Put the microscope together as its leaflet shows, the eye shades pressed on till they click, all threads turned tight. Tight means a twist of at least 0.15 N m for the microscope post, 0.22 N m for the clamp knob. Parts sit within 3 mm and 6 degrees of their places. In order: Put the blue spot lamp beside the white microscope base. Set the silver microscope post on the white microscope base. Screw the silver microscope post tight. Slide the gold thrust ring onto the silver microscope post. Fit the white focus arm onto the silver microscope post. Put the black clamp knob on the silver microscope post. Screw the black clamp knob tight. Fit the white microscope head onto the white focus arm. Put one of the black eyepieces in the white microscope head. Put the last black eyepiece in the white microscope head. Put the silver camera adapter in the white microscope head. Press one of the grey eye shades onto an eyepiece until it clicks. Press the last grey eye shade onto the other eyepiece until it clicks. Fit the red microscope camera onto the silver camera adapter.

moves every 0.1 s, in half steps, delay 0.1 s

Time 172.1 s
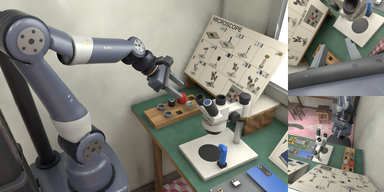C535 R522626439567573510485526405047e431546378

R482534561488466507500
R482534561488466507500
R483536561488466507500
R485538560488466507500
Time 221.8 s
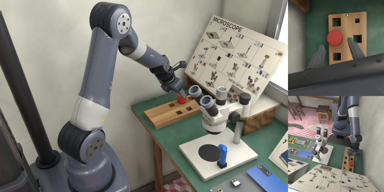C535 R528669496539586533565500424056e470558428

R510526509
R515534511
R516532513
R513526510
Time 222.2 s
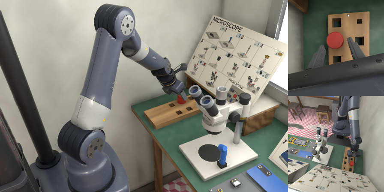C535 R530674498539586533565500424056e473561432

R509518505
R504510500
hold
hold
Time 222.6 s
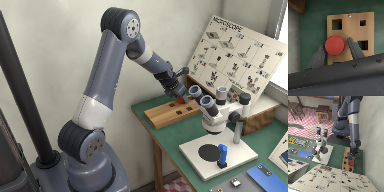C535 R532679499539586533565500424056e476564435

hold
R499498498500500500460
R499498498500500500460
R499498498500500500460
R499498498500500500460
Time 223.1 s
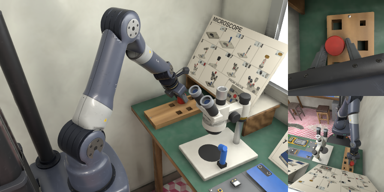C535 R532679499539586533565500424042e476564435

R499498498502500499490
R500498500502500499490
R499490498500500500490
R499478498
